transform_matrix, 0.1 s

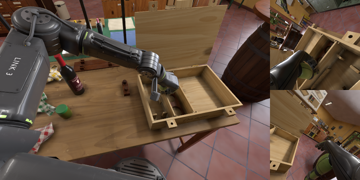R 404 -444 227, 41 4 -91, 90 11 41, 96, tips 15 -12 123, 21 106 124, 4 106 125, -13 107 122, -28 104 102. L 447 -68 80, 22 8 -97, -20 98 4, 0, tips 14 -38 125, 22 -55 125, 5 -52 125, -13 -49 121, -28 -50 109. Base. Head 10 52. Camera 95 10 526, 61 11 -79, 17 -98 0
right matrix: -0.115 0.905 0.410 0.404 0.993 0.108 0.042 -0.444 -0.006 0.412 -0.911 0.227; gripper: 0.096; thumb: 0.015 -0.012 0.123; index: 0.021 0.106 0.124; middle: 0.004 0.106 0.125; ring: -0.013 0.107 0.122; little: -0.028 0.104 0.102
left matrix: -0.953 -0.204 0.223 0.447 -0.190 0.978 0.082 -0.068 -0.235 0.036 -0.971 0.080; gripper: 0.000; thumb: 0.014 -0.038 0.125; index: 0.022 -0.055 0.125; middle: 0.005 -0.052 0.125; ring: -0.013 -0.049 0.121; little: -0.028 -0.050 0.109
base: 0.000 0.000 0.000
head: 0.176 0.908

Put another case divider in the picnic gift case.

right matrix: -0.115 0.905 0.410 0.405 0.993 0.108 0.042 -0.443 -0.006 0.412 -0.911 0.227
left matrix: -0.953 -0.204 0.223 0.447 -0.190 0.978 0.081 -0.068 -0.235 0.035 -0.971 0.075; thumb: 0.014 -0.073 0.107; index: 0.020 -0.039 0.118; middle: 0.005 -0.040 0.118; ring: -0.012 -0.045 0.119
